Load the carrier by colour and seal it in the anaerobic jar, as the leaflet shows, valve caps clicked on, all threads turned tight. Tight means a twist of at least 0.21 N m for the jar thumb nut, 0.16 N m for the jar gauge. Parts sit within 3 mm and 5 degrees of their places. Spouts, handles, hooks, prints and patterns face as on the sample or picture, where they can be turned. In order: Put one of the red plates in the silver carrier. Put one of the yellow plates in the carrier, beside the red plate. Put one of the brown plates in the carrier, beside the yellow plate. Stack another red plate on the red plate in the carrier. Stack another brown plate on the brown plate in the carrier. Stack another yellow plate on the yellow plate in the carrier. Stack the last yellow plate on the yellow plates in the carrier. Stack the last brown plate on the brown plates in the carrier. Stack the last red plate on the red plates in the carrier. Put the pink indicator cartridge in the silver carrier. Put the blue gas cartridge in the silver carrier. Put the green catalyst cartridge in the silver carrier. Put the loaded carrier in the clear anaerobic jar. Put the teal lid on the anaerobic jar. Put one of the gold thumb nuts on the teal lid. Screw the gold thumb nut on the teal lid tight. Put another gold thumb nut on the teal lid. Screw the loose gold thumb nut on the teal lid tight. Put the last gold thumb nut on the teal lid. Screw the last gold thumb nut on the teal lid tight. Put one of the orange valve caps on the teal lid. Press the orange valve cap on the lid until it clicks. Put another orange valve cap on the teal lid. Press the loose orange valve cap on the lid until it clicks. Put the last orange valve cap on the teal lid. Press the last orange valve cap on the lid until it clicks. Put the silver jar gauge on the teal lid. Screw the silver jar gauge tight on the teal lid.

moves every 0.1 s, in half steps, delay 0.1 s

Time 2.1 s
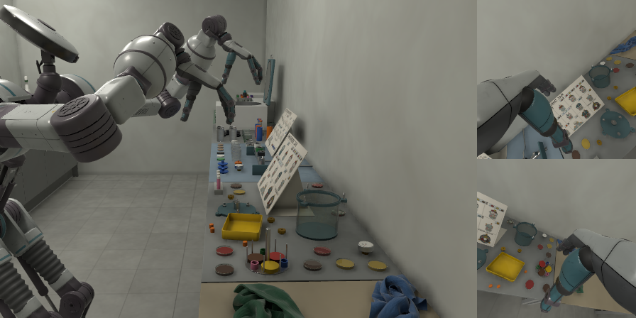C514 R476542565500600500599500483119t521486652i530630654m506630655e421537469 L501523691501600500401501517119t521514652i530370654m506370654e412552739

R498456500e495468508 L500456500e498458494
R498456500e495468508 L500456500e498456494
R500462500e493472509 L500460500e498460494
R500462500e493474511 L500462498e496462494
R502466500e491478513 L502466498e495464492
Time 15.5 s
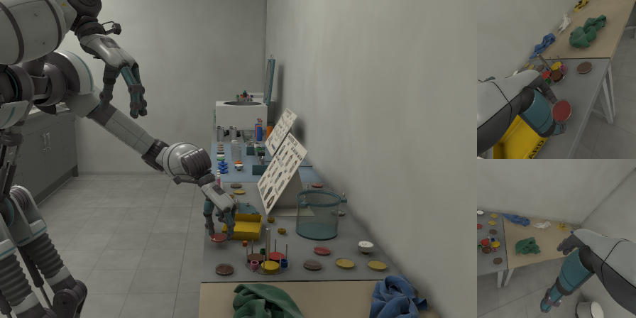C514 R431529497499600500577501436119t521486652i530630654m506630655e347509424 L490641571501600500417500556031t521478653i522409655m509445580e418602685

L583436463500516500500
L583436463500514498500
L583436463500514498500
L583438463498514500500
L583440463498514500500
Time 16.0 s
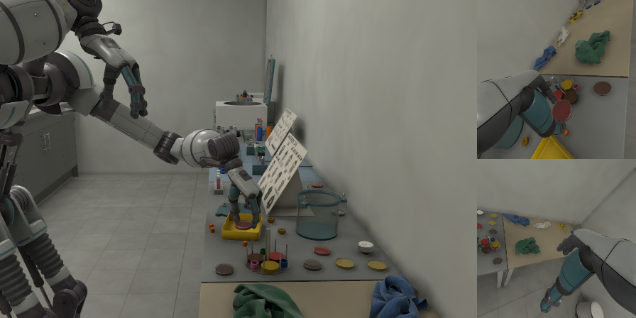C514 R431529496499600500577501436119t521486652i530630654m506630655e347509424 L512625561500600501425500566031t521478653i522409655m509444579e433590671

L585446463500514498500
L585478463500514498500
L579516463500514498500
L554556476500510498500e512492449
L529570488
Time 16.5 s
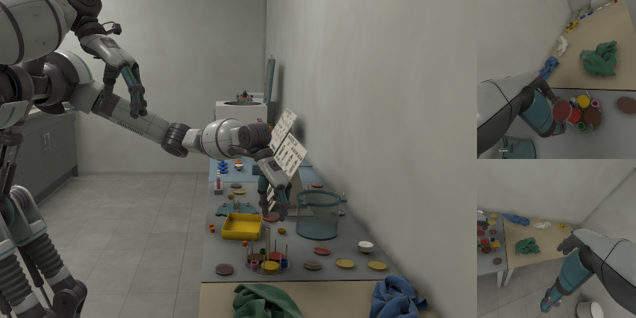C514 R431529496499600500577501436119t521486652i530630654m506630655e347509424 L531619553500600500434500575031t521478653i522409655m509444579e441581656

L512564499
L504544500500500498500
L502522500
hold
hold
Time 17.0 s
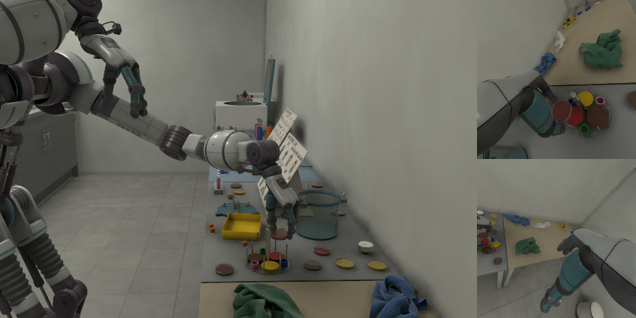C514 R431529497499600500577501436119t521486652i530630654m506630655e347509424 L535631551500600500435500576031t521478653i522409655m509444579e440584651

hold
hold
hold
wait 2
L494506495500502500500t501491499i501509498
L487514489t501492499
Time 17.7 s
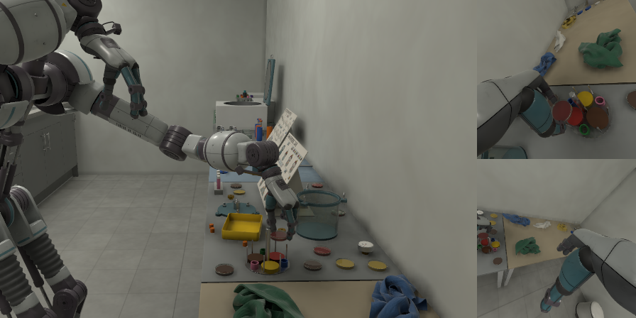C514 R431529496499600500577501436119t521486652i530630654m506630655e347509424 L535632551501600500435500576031t521478653i522409655m509444579e440584651

L487528489500502500500i501508498
L494538495500502500500t501493499i501507499
L498548498
L500550500
L502542500t500494499i501507499
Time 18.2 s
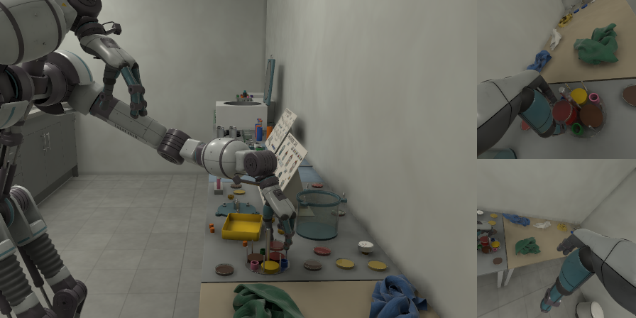C514 R431529496499600500577501436119t521486652i530630654m506630655e347509424 L533642549500600500436500577032t522479653i522409655m509444579e437588649

L502528500
L500514502i501506499m500500501
hold
hold
L500500500
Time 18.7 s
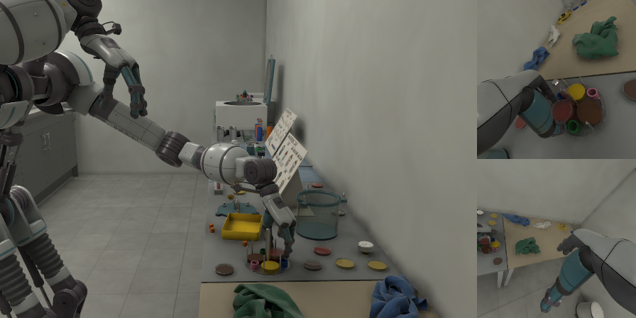C514 R431529496499600500577501436119t521486652i530630654m506630655e347509424 L533646549501600500436500577032t522479653i522409654m509444580e437589648

Lt500495500i500504500
Lt500498500i500502500
Lt500501500i500499500
hold
L500500500t500501500
Lt500501500i500499500
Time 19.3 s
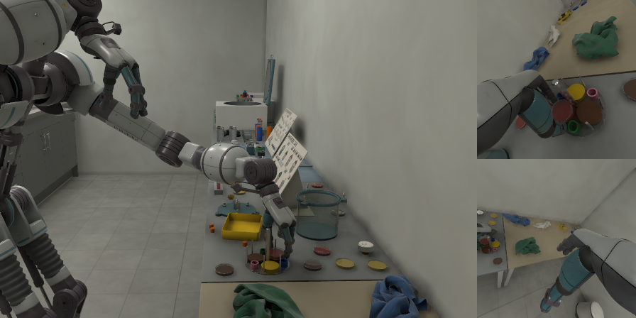C514 R431529496499600500577501436119t521486652i530630654m506630655e347509424 L533646549501600500436500577034t521480653i522407655m509444580e437589648

Lt500503500i500497500
Lt500504500i500496500
Lt500503500i500495500m500501505
Lt500501500m500500507
Lt500499500m500500507
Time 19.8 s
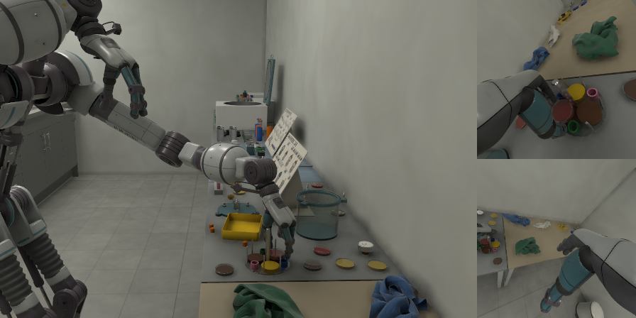C514 R431529496499600500577501436119t521486652i530630654m506630655e347509424 L533646549501600500436500577040t521484653i522403655m509445583e437589648

Lm500500507
Lm500501506
hold
hold
L500484500m500500501
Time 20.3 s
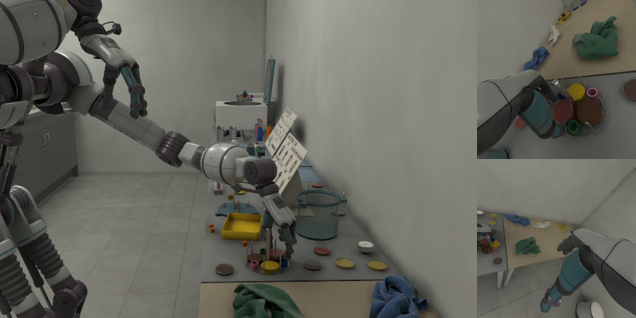C514 R431529496499600500577501436119t521486652i530630654m506630655e347509424 L533646549501600500436500577039t521483653i522402655m509446592e437589648

L500464502
L497436512500498500500
L492424531500496500500i500499500e510478545
L487438563498490500500e498488574
L482466596500486502500
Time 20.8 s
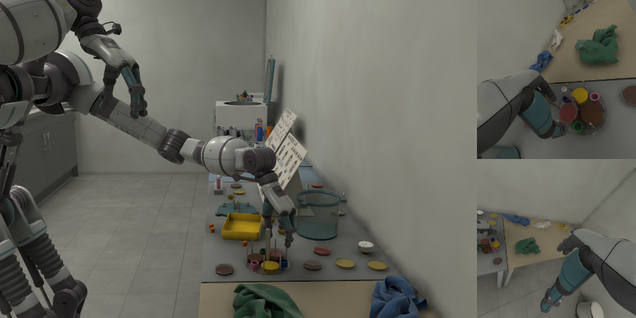C514 R431529496499600500577501436119t521486652i530630654m506630655e347509424 L533633553501600500435501576039t521483653i522401655m509446593e438586657

L475492616500484502500
L476498618500484502500t500501500
L476504618500482502500
L475504616500482502500
L475504616500482502500e456502600
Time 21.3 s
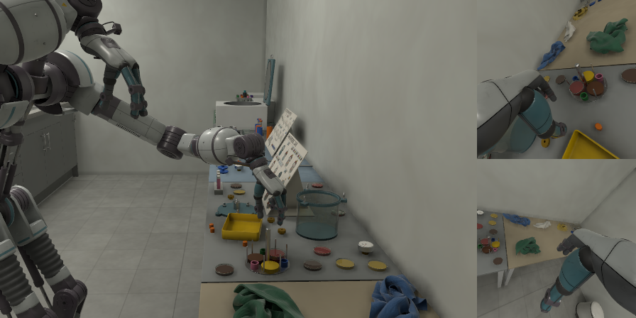C514 R431529497499600500577501436119t521486652i530630654m506630655e346509424 L527630582501600500424501565040t521484653i522401655m509446593e428589684

L476504618500482502500i500499500e454496598
L476504618500482502500e451492592
L478500618500484500500
L475502616500484500500
L475504616500484502500t500501500i500499500
